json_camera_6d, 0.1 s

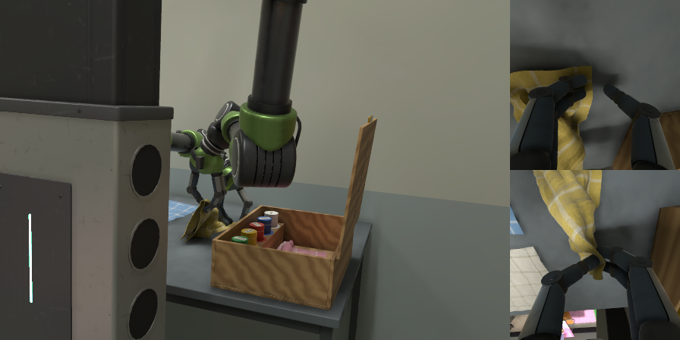R -128 92 1186, -5 98 18, 93 11 -35, 0, tips 0 -2 140, 12 9 145, -12 10 145. L -58 142 1329, 14 99 7, 92 -11 -36, 24, tips 0 21 145, 12 -20 146, -12 -20 146. Base. Camera 1200, 5 -98 -18
{"right": {"position": [-0.128, 0.092, 1.186], "rotation": [0.362, -0.151, 0.920, 0.931, 0.113, -0.348], "gripper": 0.000, "thumb": [0.000, -0.002, 0.140], "index": [0.012, 0.009, 0.145], "middle": [-0.012, 0.010, 0.145]}, "left": {"position": [-0.058, 0.142, 1.329], "rotation": [0.352, -0.113, 0.929, 0.925, -0.110, -0.364], "gripper": 0.024, "thumb": [0.000, 0.021, 0.145], "index": [0.012, -0.020, 0.146], "middle": [-0.012, -0.020, 0.146]}, "base": [0.000, 0.000, 0.000]}

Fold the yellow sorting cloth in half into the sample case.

{"right": {"position": [-0.128, 0.091, 1.186], "rotation": [0.362, -0.151, 0.920, 0.931, 0.113, -0.347], "gripper": 0.000, "thumb": [0.000, 0.011, 0.133], "index": [0.012, -0.004, 0.138], "middle": [-0.012, -0.004, 0.139]}, "left": {"position": [-0.051, 0.138, 1.333], "rotation": [0.355, -0.142, 0.924, 0.916, -0.144, -0.374], "gripper": 0.020, "thumb": [0.000, 0.021, 0.145], "index": [0.012, -0.016, 0.148], "middle": [-0.012, -0.016, 0.147]}, "base": [0.000, 0.000, 0.000]}
